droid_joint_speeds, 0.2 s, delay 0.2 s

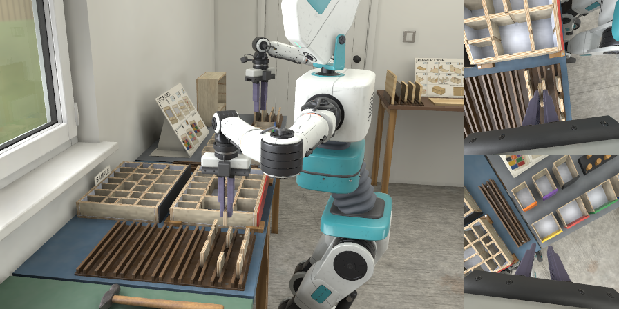R joints 120 72 -101 106 -76 104 62, 400 -379 239, 0 0 -100, -45 -89 0, 30. L joints 91 90 -91 141 -91 90 -28, 275 336 103, 0 1 -100, -98 -20 0, 9. Torso joints 326. Base. Camera -151 1438 666, 33 -89 -32, -94 -35 0

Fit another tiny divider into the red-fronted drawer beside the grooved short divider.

[0.00, 0.00, 0.00, 0.00, 0.00, 0.00, 0.00, 0.76, -0.07, -1.05, 0.06, -0.22, 0.03, -0.06, 0.82, 1.00, -0.001, 0.000, 0.000, 0.00]
